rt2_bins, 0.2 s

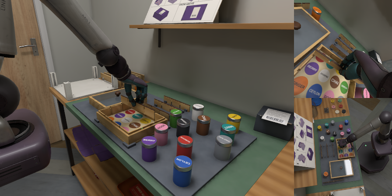R 495 18 98, -1 -5 -100, 100 2 -1, 2, tips 14 39 124, 21 55 125, 4 55 125, -10 40 66, -21 39 60. Base. Camera 93 -549 394, 59 72 -37, 77 -64 -1

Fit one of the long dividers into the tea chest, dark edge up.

0 126 128 124 128 128 128 254 128 128 128 128 128 128 128 128 128 128 128 128 128 128 128 128 128 128
